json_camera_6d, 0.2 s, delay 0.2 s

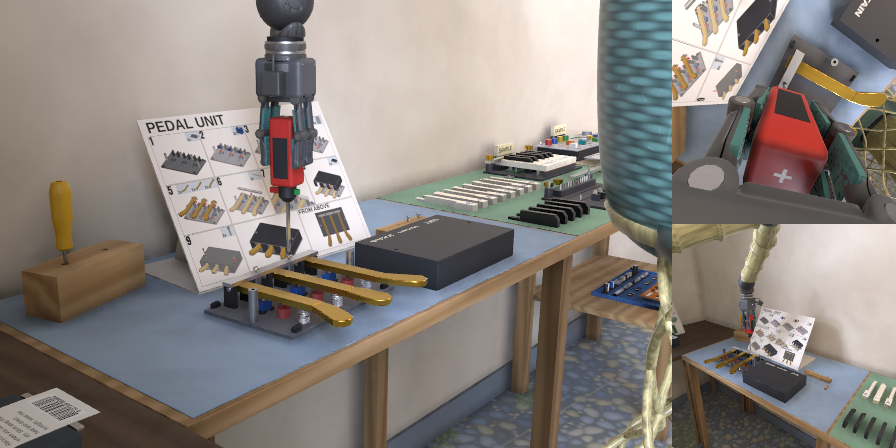R -77 -110 1243, 0 97 25, 90 11 -42, 42. Camera 432, 0 -97 -26
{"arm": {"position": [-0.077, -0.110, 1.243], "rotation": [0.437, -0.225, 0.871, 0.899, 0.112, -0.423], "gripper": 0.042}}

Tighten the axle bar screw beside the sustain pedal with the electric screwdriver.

{"arm": {"position": [-0.077, -0.105, 1.245], "rotation": [0.437, -0.225, 0.871, 0.899, 0.113, -0.422], "gripper": 0.032}}
